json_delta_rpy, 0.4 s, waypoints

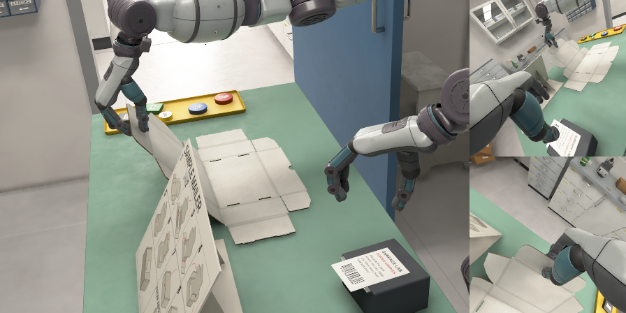R 895 -227 1055, -34 0 -94, 94 2 -34, 0, tips 22 48 152, 30 66 154, 7 66 155. L 533 220 1073, 14 -9 -99, -84 52 -16, 74, tips 21 -11 153, 30 -105 155, 6 -105 154. Base. Camera 901 1039 1675, -15 -85 -50, -97 22 -9

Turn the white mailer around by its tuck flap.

{"right": {"position": {"x": -4.7, "y": 3.8, "z": -0.2}, "rotation": {"roll": -0.1, "pitch": -0.3, "yaw": 2.4}, "thumb": {"thumb_x": 2.6, "thumb_y": 21.6, "thumb_z": -9.2}, "index": {"index_x": -1.5, "index_y": -14.0, "index_z": -6.5}, "middle": {"middle_x": 0.1, "middle_y": -9.7, "middle_z": -4.9}}, "left": {"position": {"x": -0.7, "y": -0.4, "z": 0.7}, "rotation": {"roll": 0.3, "pitch": -0.1, "yaw": 0.6}, "grip": 0.63, "thumb": {"thumb_x": 0.1, "thumb_y": 0.3, "thumb_z": 0.0}, "index": {"index_x": 0.0, "index_y": -0.2, "index_z": 0.0}, "middle": {"middle_x": 0.0, "middle_y": -0.2, "middle_z": 0.0}}, "base": {"forward": -1.1, "left": -0.4, "turn_left": 0.0}}
